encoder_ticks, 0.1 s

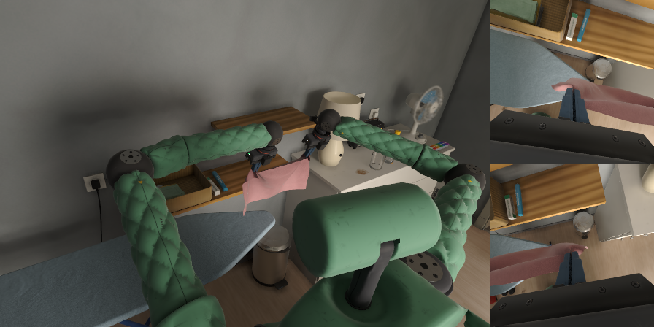R joints 96 75 -84 109 -97 81 33, 763 -521 290, 39 1 -92, 1 -100 -1, 2. L joints 106 5 -95 91 82 -84 -92, 765 -250 291, 39 1 -92, 2 -100 0, 2. Torso joints 724. Base. Camera -119 344 975, 72 -45 -53, -50 -86 4
3143,2906,1088,3283,940,2964,2420,2,3252,2102,962,3085,2985,1090,1004,2,724,0,0,2048

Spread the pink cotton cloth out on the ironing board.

3142,2873,1086,3294,929,2967,2465,1,3252,2147,957,3116,2982,1095,990,0,726,0,0,2048
